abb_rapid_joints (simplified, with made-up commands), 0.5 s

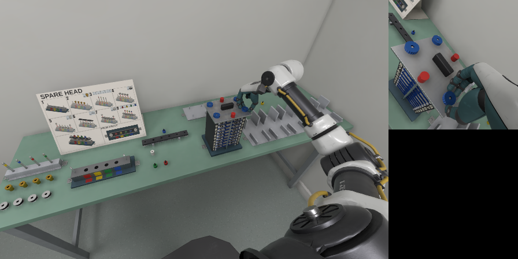R joints 19 61 93 68 -73 -10, 487 -513 243, 0 0 -100, 98 22 0, 23, tips 11 27 124, 23 67 125, 4 62 125, -10 43 55, -22 42 50. Torso joints 413. Base. Head -28 45. Camera 67 -46 713, 62 -33 -71, -47 -88 0
MoveAbsJ [18.7,61.0,93.1,67.8,-73.1,-10.0], v10, fine, tool0;
g_MoveTo 22.9;
Set_thumb [10.6,26.5,124.1];
Set_index [23.3,66.5,125.5];
Set_middle [4.1,62.3,124.6];
Set_ring [-10.2,42.6,55.5];
Set_little [-21.9,41.8,50.5];
Set_torso [412.6];
Set_base [0.0,0.0,0.0];
Set_head [-27.9,45.1];

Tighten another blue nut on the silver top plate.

MoveAbsJ [37.5,52.6,72.5,76.3,-94.6,-53.2], v200, fine, tool0;
g_MoveTo 33.7;
Set_thumb [15.1,22.3,124.2];
Set_index [23.3,71.5,125.5];
Set_middle [6.3,71.0,125.3];
Set_ring [-10.0,39.9,65.1];
Set_little [-21.6,39.1,58.2];
Set_base [-0.1,-0.1,0.0];
